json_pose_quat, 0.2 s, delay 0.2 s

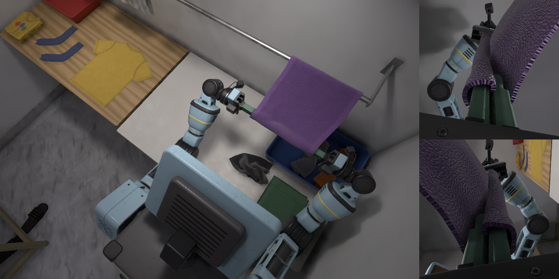R 604 -137 440, -1 100 0, 8 0 -100, 3. L 607 77 440, 0 -100 0, -9 0 100, 3. Base. Camera 198 -53 1267, 25 24 -94, 60 -80 -5
{"right": {"position": [0.604, -0.137, 0.440], "rotation": [0.708, -0.705, -0.032, -0.028], "gripper": 0.003}, "left": {"position": [0.607, 0.077, 0.440], "rotation": [0.705, 0.708, -0.030, 0.032], "gripper": 0.003}, "base": [0.000, 0.000, 0.000]}

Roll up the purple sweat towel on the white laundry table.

{"right": {"position": [0.602, -0.136, 0.441], "rotation": [0.699, -0.698, -0.111, -0.106], "gripper": 0.000}, "left": {"position": [0.606, 0.078, 0.441], "rotation": [0.698, 0.701, -0.105, 0.108], "gripper": 0.000}}
